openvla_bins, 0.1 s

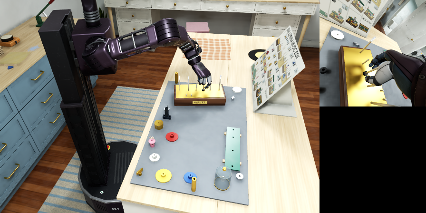R 214 -108 1263, 5 77 64, 68 44 -58, 25, tips 13 21 104, 20 58 106, 6 58 105, -8 35 55, -18 33 50. Base. Camera 1704, -5 -77 -64

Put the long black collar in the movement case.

128 117 120 128 126 126 79 128 128 128 128 128 128 128 128 128 128 128 128 128 128 128 128 128 128
